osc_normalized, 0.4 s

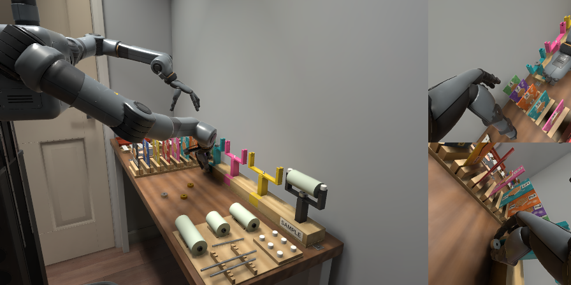R 610 93 25, 28 7 -96, -7 100 6, 12, tips 17 25 123, 25 62 125, 6 44 68, -13 41 61. L 560 290 252, 0 0 -100, -99 12 0, 96, tips 17 13 122, 29 -106 123, 6 -107 125, -18 -107 121. Base. Camera 325 -980 476, 28 92 -29, 96 -28 2

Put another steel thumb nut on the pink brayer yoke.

[0.031, -0.102, 0.414, -0.004, -0.001, -0.347, 1.00, 0.000, 0.000, 0.000, 0.000, 0.000, 0.000, 0.000, 0.000, 0.000, 0.000, 0.000, 0.000, 0.000, 0.000, 0.000, 0.000, 0.000, 0.000, -1.00, 0.000, 0.000, 0.000, 0.000, 0.000, 0.000, 0.000, 0.000, 0.000, 0.000, 0.000, 0.000, 0.000, 0.000, 0.000]
